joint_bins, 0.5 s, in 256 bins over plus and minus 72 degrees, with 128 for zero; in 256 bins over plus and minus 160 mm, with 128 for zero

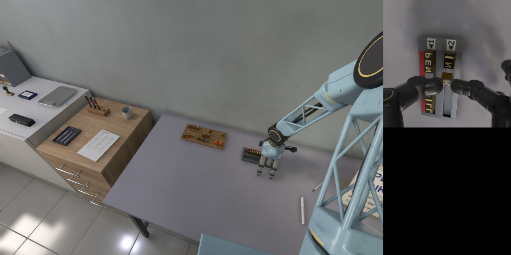R joints 13 40 15 119 -54 16 -127, 671 -26 807, 20 -7 -98, -98 7 -20, 10, tips 0 -18 158, 30 95 176, 0 15 160, -30 94 176. Torso joints 493. Camera 18 223 1645, 67 17 -72, 25 -97 0

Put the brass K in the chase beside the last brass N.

123 129 122 128 124 124 133 0 128 128 128 128 128 128 128 128 128 128 128 128 128
